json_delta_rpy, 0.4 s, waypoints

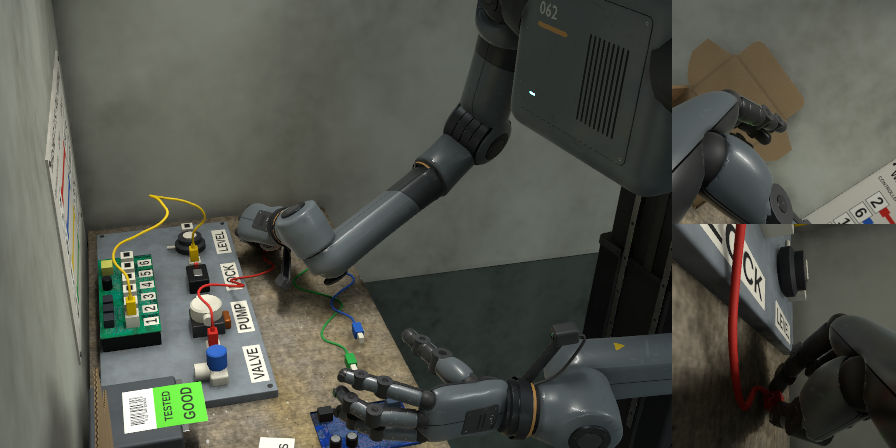R 370 -470 20, -41 -59 -69, 68 -70 20, 0, tips 14 37 123, 25 58 124, 6 43 67, -13 40 60. L 446 138 218, 47 -88 8, -88 -47 -4, 96, tips 17 13 122, 29 -106 123, 6 -107 125, -18 -107 121. Base. Camera 788 773 788, -36 -80 -49, -92 40 2

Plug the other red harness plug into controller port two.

{"right": {"position": {"x": -0.1, "y": -0.2, "z": 0.0}, "rotation": {"roll": 0.1, "pitch": -0.1, "yaw": 0.1}, "thumb": {"thumb_x": 14.8, "thumb_y": 27.5, "thumb_z": -12.7}, "index": {"index_x": -1.9, "index_y": -27.2, "index_z": -14.5}, "middle": {"middle_x": 0.0, "middle_y": 0.0, "middle_z": -0.2}, "ring": {"ring_x": 0.0, "ring_y": 0.0, "ring_z": -0.4}}, "left": {"position": {"x": 0.1, "y": -0.4, "z": -0.1}}}
